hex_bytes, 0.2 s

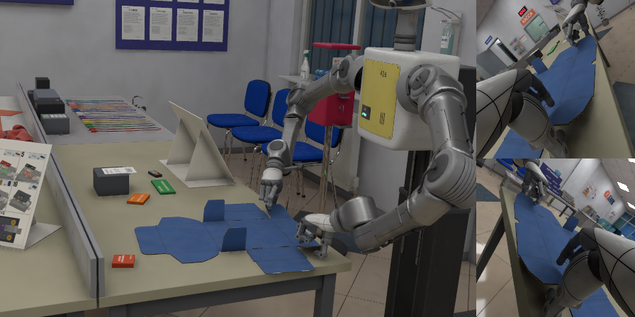R 146 651 1872, -7 95 -30, -24 -31 -92, 27, tips 15 21 122, 17 81 124, 7 47 81, -11 43 71. L 235 651 1555, -22 95 22, 68 31 -66, 27, tips 15 -21 122, 17 -81 123, 7 -47 80, -11 -43 71. Base. Camera 667, 1 25 97, 100 -5 0

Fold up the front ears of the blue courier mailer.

84B8A979A800800800BB980080080080080080080080080080080080084575478F800800800BCC800800800800800800800800800800800800800800800
